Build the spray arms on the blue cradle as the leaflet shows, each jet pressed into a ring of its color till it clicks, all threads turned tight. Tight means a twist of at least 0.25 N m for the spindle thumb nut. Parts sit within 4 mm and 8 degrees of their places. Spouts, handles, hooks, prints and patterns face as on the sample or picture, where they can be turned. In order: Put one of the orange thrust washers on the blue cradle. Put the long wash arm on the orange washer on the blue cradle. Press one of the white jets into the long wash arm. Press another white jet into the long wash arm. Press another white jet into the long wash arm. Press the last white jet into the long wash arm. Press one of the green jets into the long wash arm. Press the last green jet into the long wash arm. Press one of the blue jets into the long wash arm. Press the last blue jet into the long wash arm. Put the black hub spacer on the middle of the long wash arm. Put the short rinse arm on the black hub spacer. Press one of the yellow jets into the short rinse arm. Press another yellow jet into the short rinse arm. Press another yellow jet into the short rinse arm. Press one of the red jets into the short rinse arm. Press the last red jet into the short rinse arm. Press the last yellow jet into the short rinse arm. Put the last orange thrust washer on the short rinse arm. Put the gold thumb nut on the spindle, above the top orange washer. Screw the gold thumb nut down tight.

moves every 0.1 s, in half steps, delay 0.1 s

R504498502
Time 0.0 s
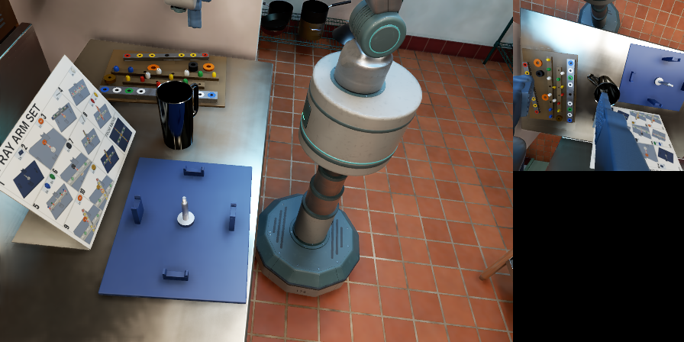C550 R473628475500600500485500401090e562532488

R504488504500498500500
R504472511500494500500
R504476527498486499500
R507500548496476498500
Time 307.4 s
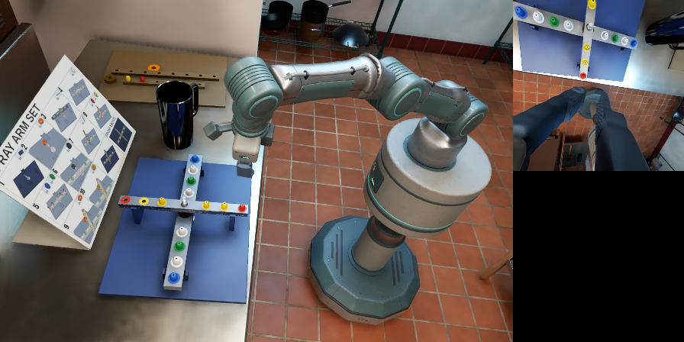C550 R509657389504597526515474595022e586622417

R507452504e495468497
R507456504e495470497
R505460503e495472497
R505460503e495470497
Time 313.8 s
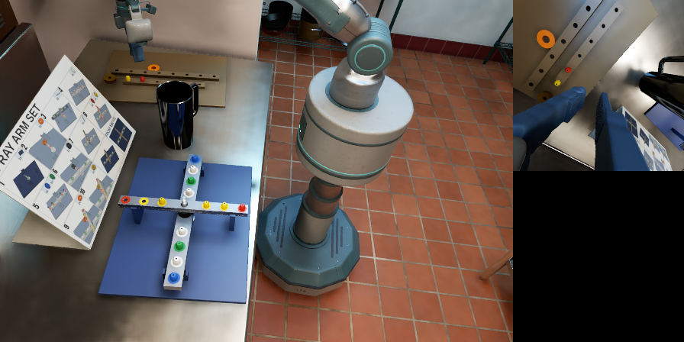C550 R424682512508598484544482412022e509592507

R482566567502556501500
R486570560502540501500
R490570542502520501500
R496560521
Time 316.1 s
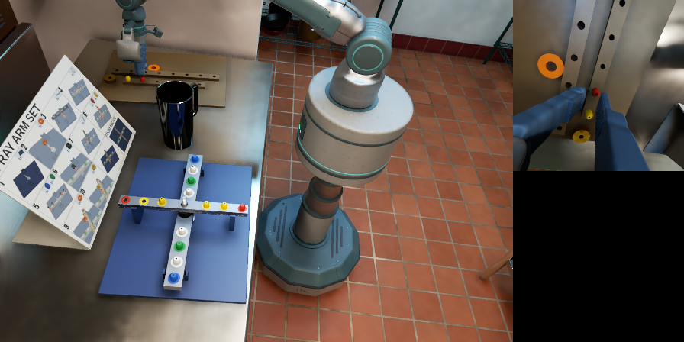C550 R418708528500599484502484401022e503607517

R505526494
R503520499
R504514502
R504506502
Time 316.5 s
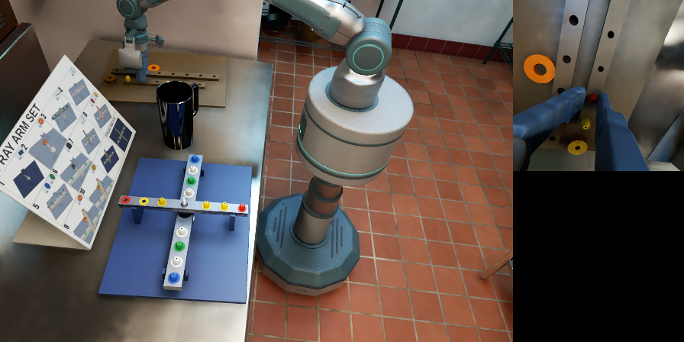C550 R419714527500599485501485401022e503609516

hold
hold
R502496501500500500488
hold
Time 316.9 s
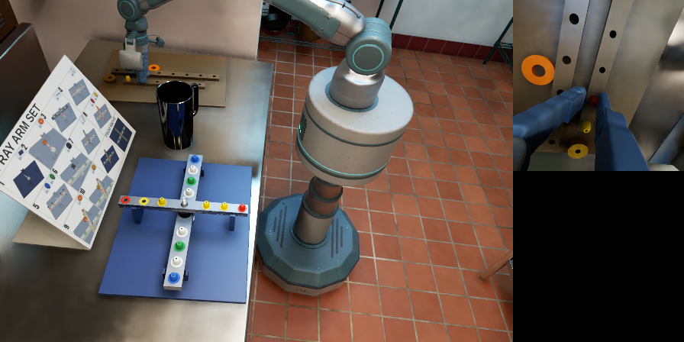C550 R419715527500599485501485401022e503609516

hold
R503498499
R503498499500500500496
hold
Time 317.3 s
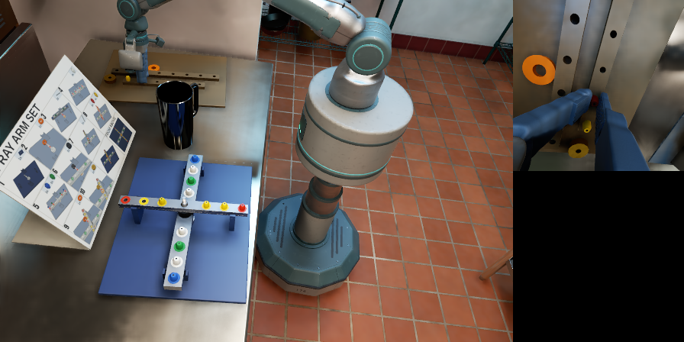C550 R419715527500599485501485401013e503609516

hold
hold
R503478499
R502456496
R505430487
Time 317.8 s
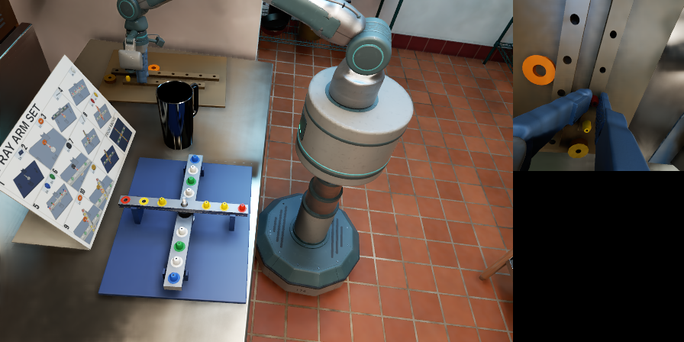C550 R419714527500599484501484401013e503609516

R506418470
R508420444
R512436419
R514456402
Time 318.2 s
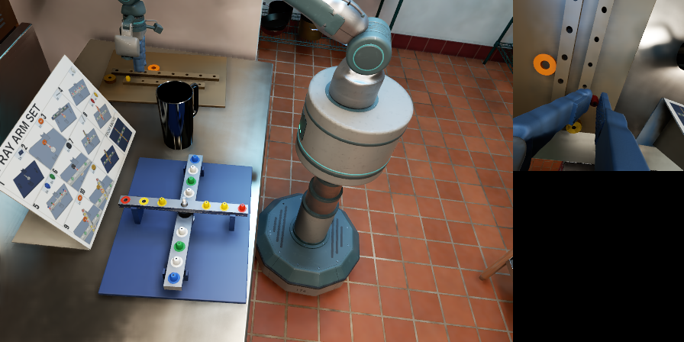C550 R420699521500599485501485401013e506598512

R513470394500502500500
R514482393
R514486393
R516490394500500500500
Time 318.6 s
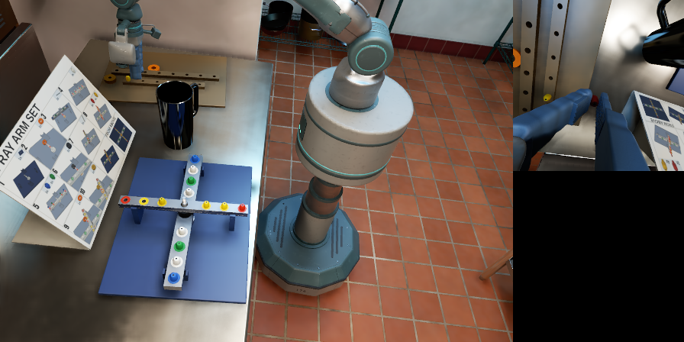C550 R422692500500599485500485401013e510590501

R516488394
R516490394
R513488394500502500500
R513490394
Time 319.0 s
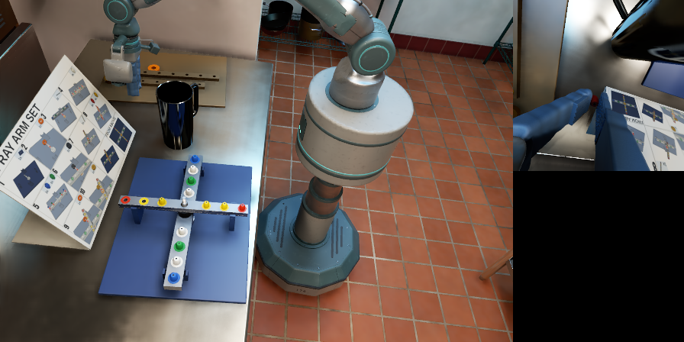C550 R425691480500599486500486401013e512586490

R513488394
R516490394
R515488395
R515490395500502500500
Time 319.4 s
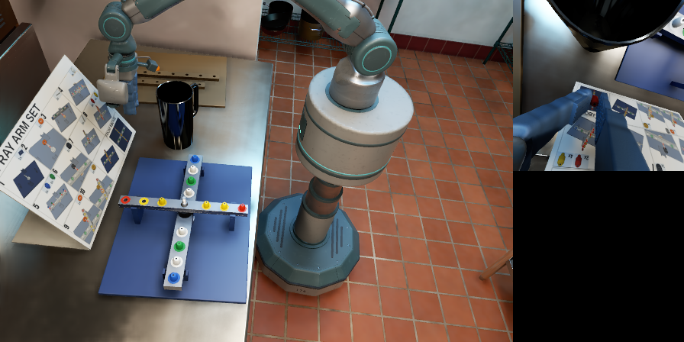C550 R427689457500599486499486401013e514585478

R515490395
R515490395
R515488395499500502500
R515488395
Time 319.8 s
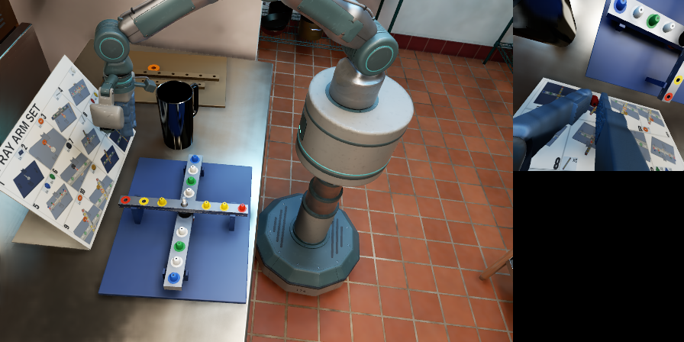C550 R430687432500599487498487401013e515587467

R515490395
R513490394
R513494394500502500500
R515502400
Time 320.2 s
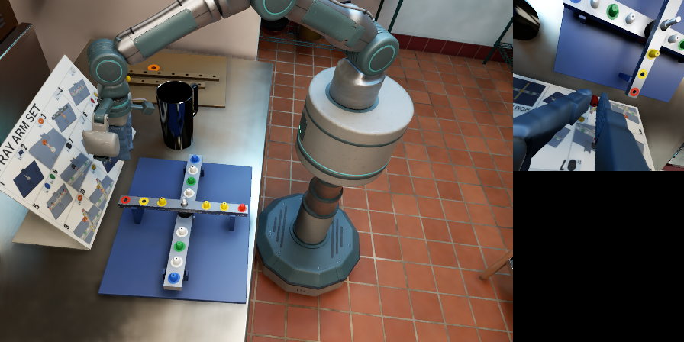C550 R433686409499599487498487401013e516593456

R515512409
R511524434
R507534459
R505532482
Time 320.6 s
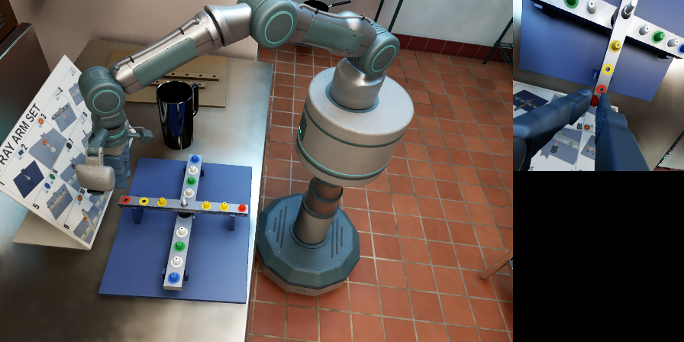C550 R435689390499599488497488401013e516603445

R502524496
R504510502
hold
hold
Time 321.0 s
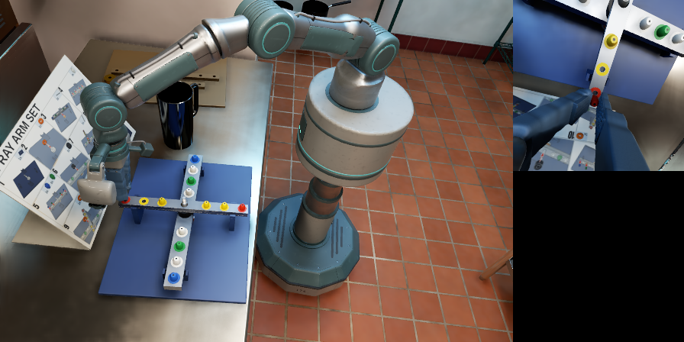C550 R435695387499599487497487401013e515607444

hold
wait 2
R502496505
R504496506
R504496506
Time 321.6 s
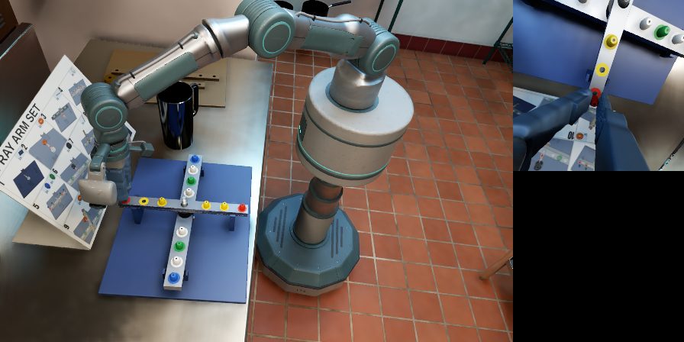C550 R435694387499599487497487401013e515607444

hold
hold
hold
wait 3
R506500496497502501500
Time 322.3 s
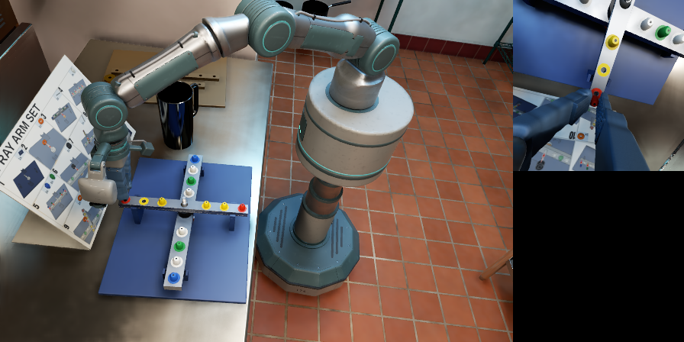C550 R435694388499599487497487401013e515606444

R510504494
R509504496499500502500
R505504498499498502490
R504506502
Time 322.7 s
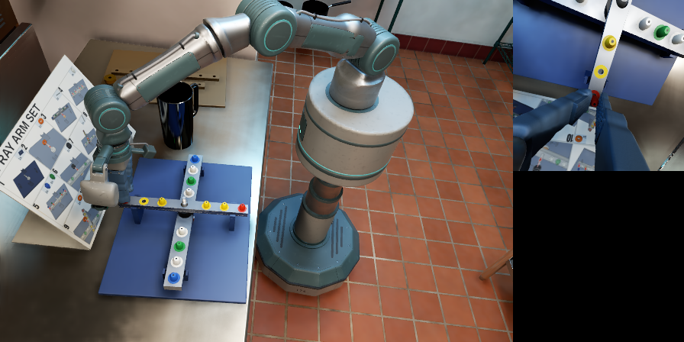C550 R436696387499599486496486401013e516605444

R504508502
R504504502
hold
hold
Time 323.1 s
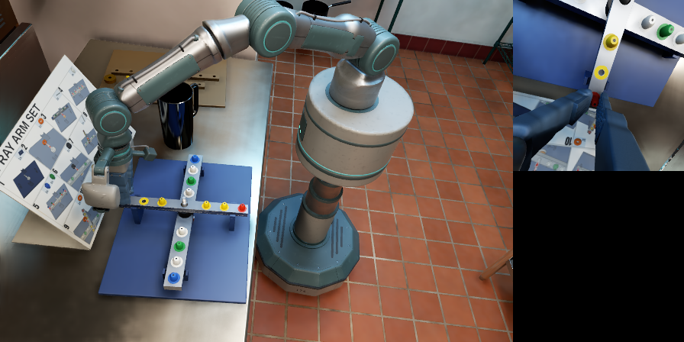C550 R436697387498599486497486401012e515606443

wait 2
R504502502
R504508502
R504514502
R504516500
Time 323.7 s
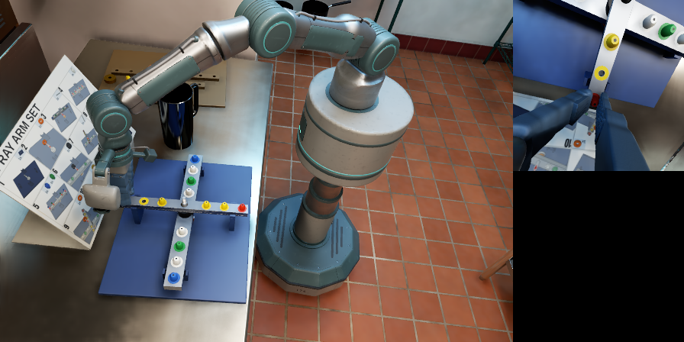C550 R436698387498599486497486401012e515606443

R506524501
R507530499
hold
R507526499
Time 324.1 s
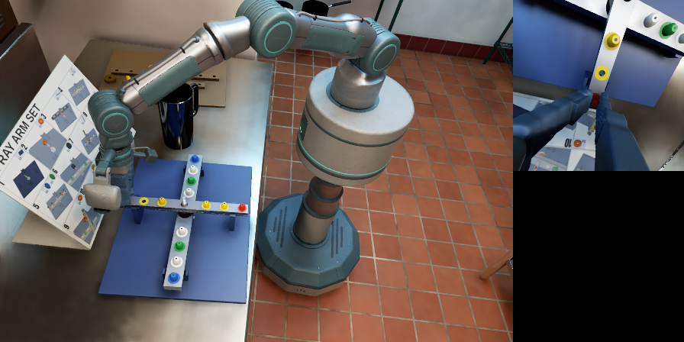C550 R436699387497599485497485401012e515607443

R506514501
R504502502
R504496502
R504494502
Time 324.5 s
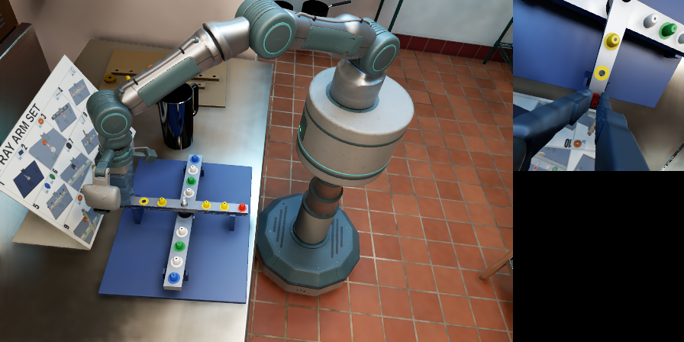C550 R436699387498599486497486401012e515607443

hold
R504492502
hold
hold
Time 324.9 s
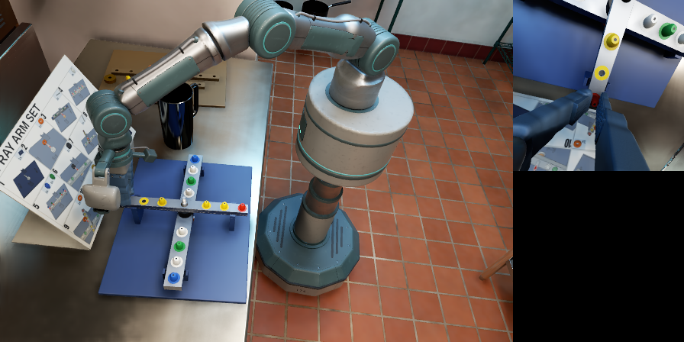C550 R436699387498599486497486401012e515607443

hold
hold
R504498502
R504500502500502500510
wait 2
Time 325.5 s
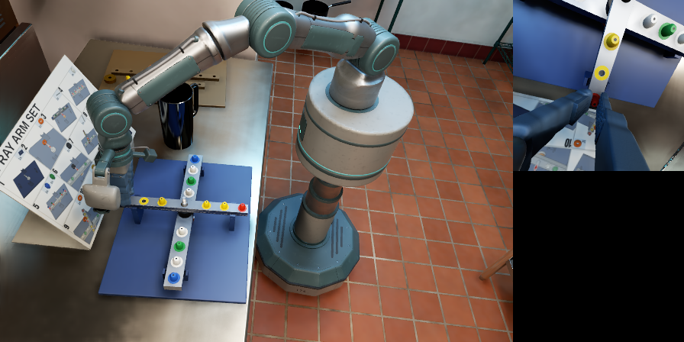C550 R436699387498599486497486401012e515606443

hold
R503494504
R503478504
R501456507
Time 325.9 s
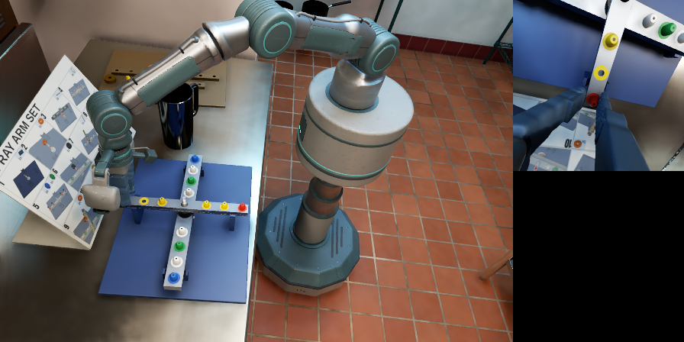C550 R436699387498599486496486401022e515606443

R497440528
R492438556500502500500
R486452585498504499500
R482474603
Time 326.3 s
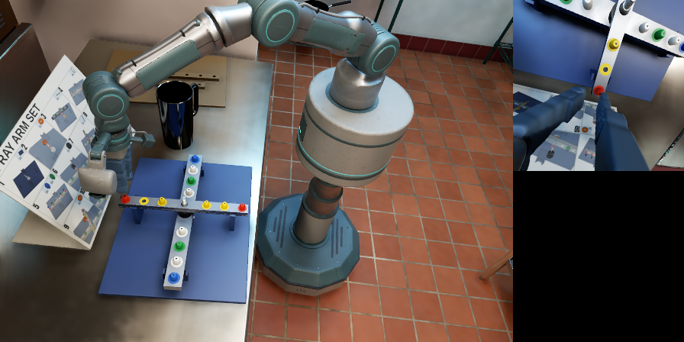C550 R435688392498599486496486401022e516600447

R480492611500502500500
R480498611500504500500
R482500612
R479502613501504498500
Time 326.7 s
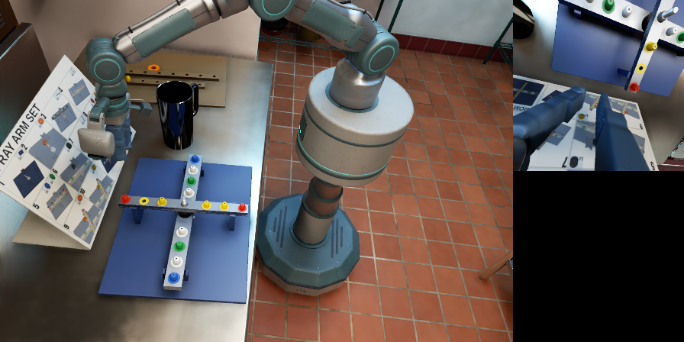C550 R430686414498599485493485401022e515592459

R479502613
R480502611500504500500
R482498612500506500500
R480496611502510501500
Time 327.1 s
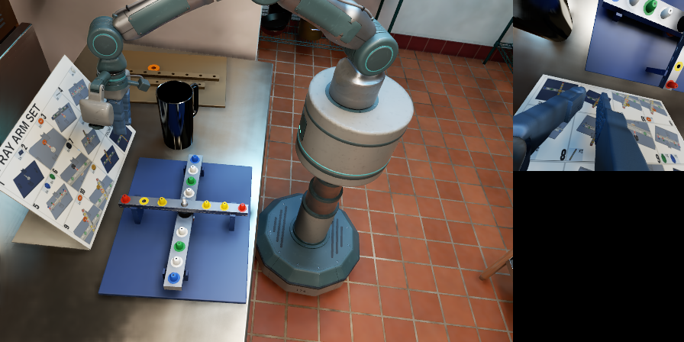C550 R425687437498599485491485402022e513589471

R480496611502510501500
R480496611500512500500
R479494613500512500500
R479494613500510500500
